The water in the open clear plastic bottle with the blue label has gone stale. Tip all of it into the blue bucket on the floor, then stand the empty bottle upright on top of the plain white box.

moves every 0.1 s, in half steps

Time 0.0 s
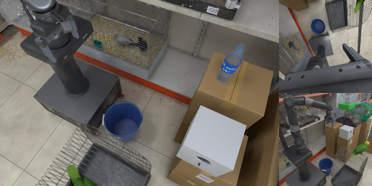C560 R435620365500600501454500411110e382538447

hold
R512504499
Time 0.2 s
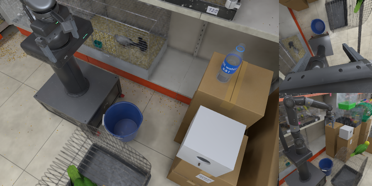C560 R435620365500600501454500411110e382538447

R529510497497500496500
R558520497497498494500
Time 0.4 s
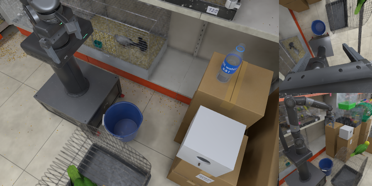C560 R437621365500600500454500411110e383538446

R585530498496496491500
R607536503494496490500
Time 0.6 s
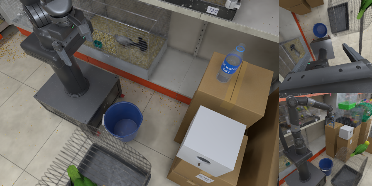C560 R449625365504600498455500411110e386539443

R618538508493496487500
R626540515492496485500
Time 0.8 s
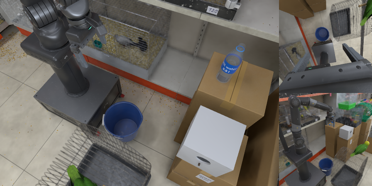C560 R461630366508600496456500410110e390539439

R628542518493496483500
R627542525492496480500
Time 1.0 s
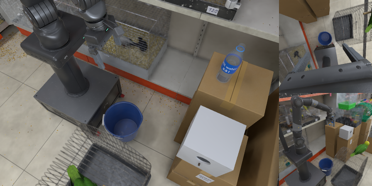C560 R474634368514599493458500409110e395540435

R625540528491496479500
R625538530490496476500
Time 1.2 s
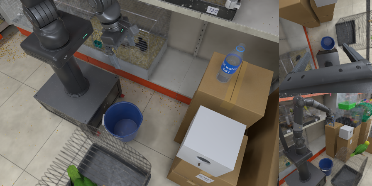C560 R487638371521597490459500409110e399541432

R625538533489496474500
R624540534488496471500
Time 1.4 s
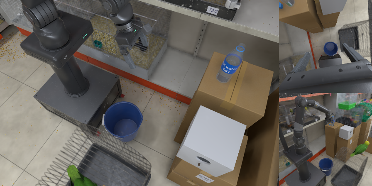C560 R500642374530594487460500408110e404542430

R625540537486494470500
R626540535487494466500
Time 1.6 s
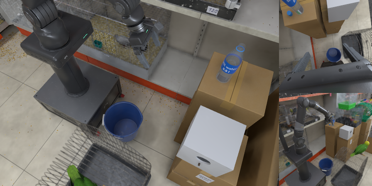C560 R513647378540590483462500407110e410544428

R626538535486494463500
R624538534484496458500
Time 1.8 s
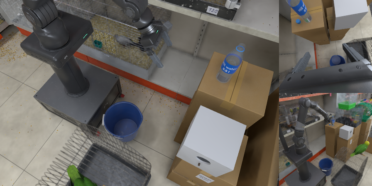C560 R526651381552583480464500407110e417547426

R624536532483496455500
R616534525484494453500
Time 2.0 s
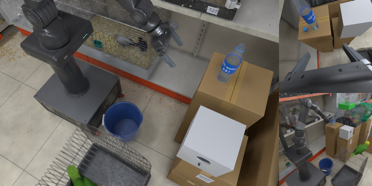C560 R539655385565572476465500406110e425550426

R610532520482494452500
R599528514483496455500
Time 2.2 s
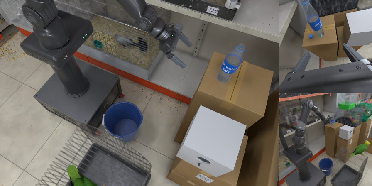C560 R547657386574562474467500406110e433554426

R590524514484496458500
R568518509487498464500
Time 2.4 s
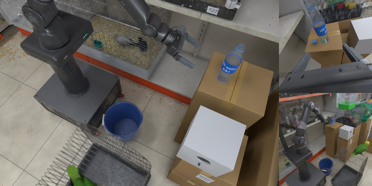C560 R559661388584546472469500405110e442560426

R546512506491498475500
R526506502494498486500
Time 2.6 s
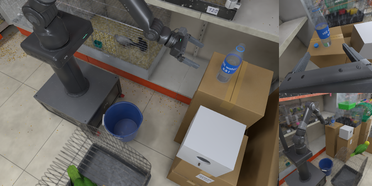C560 R563662388587539471469500405110e447564426

R511502501
hold
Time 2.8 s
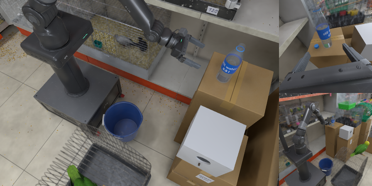C560 R564662389588538472469499405110e449565426

R500498500501500498500
hold
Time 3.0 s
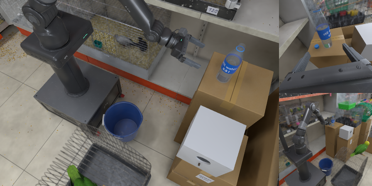C560 R564662389588537472469500405110e448565426

hold
R508502498
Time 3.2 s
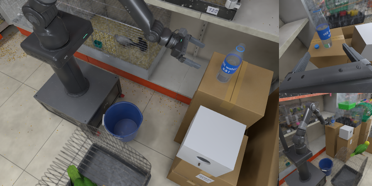C560 R564662389588537472469500405110e448565425

R520508492
R536516487
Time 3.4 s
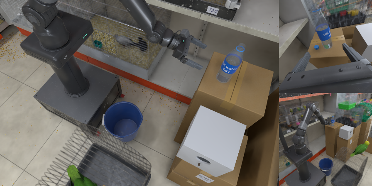C560 R567663388588537472469500405110e450567425

R552522482
R566522478
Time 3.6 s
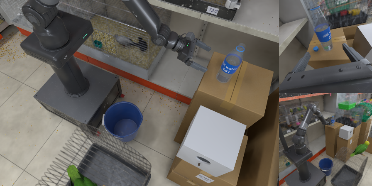C560 R571665386588537472469500405110e453570424

R572522475
R572516475
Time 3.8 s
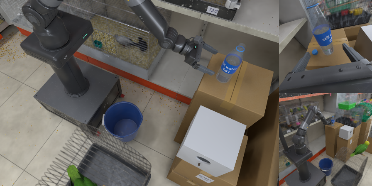C560 R581668383588537472470500405110e458576422

R571512477
R566506478
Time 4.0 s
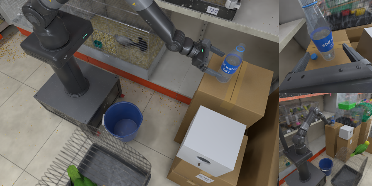C560 R586669381588537472470500405110e462581421

R563506479
R552504482
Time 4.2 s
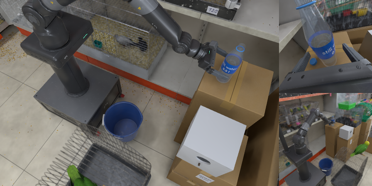C560 R595670378588538472470500405110e466586420

R538504488
R522500493
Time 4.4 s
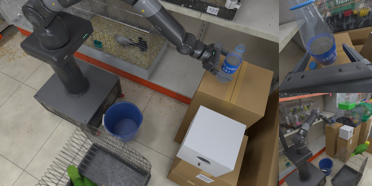C560 R598670377588538472470500405110e468590419

hold
hold
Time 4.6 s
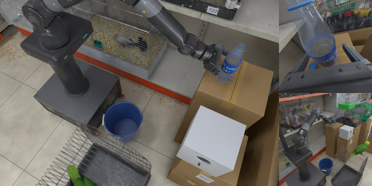C560 R599670377588537472470500405110e468591419

hold
R500498500500500500460
R500498500500500500460
R500500500500500500460
hold
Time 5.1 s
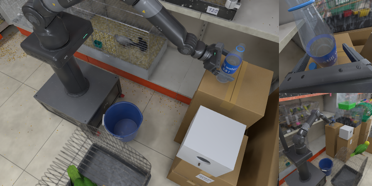C560 R599670377588537472470500405110e468591419

hold
R500498500500500500460
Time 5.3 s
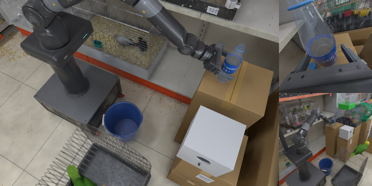C560 R599670377588537472470500405095e468591419

R500498500500500500460
R500498500500500500465
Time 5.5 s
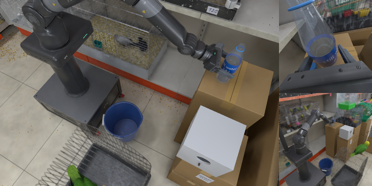C560 R599670377588537472470500405077e468591419

hold
hold
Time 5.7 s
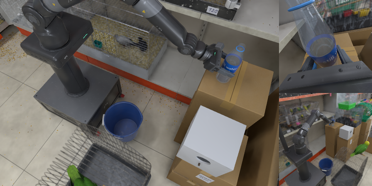C560 R599670377588537472470500405065e468591419

hold
hold
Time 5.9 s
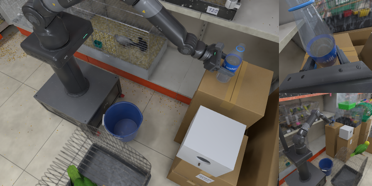C560 R599670377588537472470500405060e468591419

hold
R500494500
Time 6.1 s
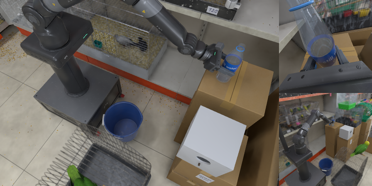C560 R599670377588537472470500405058e468591419

R500482500
R500464500
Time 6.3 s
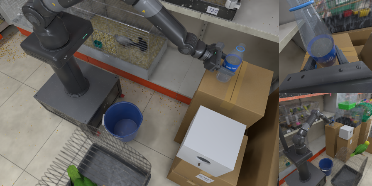C560 R599669377588538472470500405057e468590419

R500448500
R498450499
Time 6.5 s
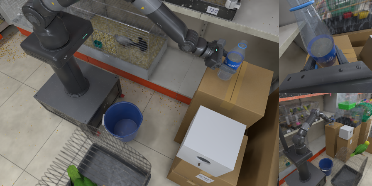C560 R599664377588538472470500405057e467588420

R498460499
R500476500
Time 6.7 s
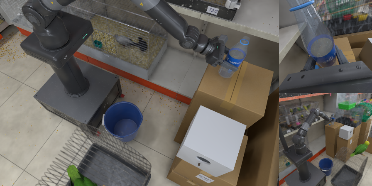C560 R598660377588538472470500405057e465585420

hold
R500496500
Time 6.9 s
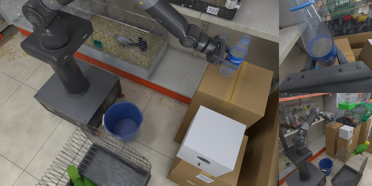C560 R599659377588538472470500405057e465585420

hold
hold
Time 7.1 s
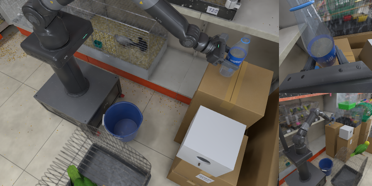C560 R599659377588538472470500405057e465585420

hold
R481498492500502500500
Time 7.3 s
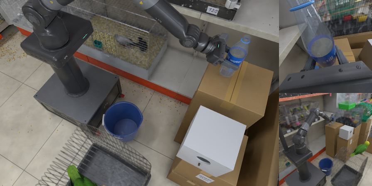C560 R599659377588538472470500405057e465585420

R459498483500504500500
R427496470500508500500
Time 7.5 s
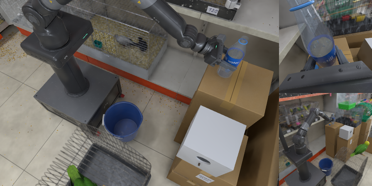C560 R595659375588537470468500405057e463583420

R402498464500510500500
R382496458499510502500
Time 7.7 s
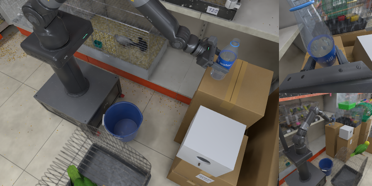C560 R585659372587537467465500406057e458577419

R373498458501510503500
R370498463501512503500
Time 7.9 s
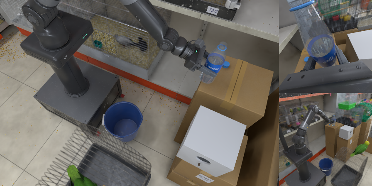C560 R572659368585538464462500408057e452571418

R368500466501512503500
R367506473501512503500
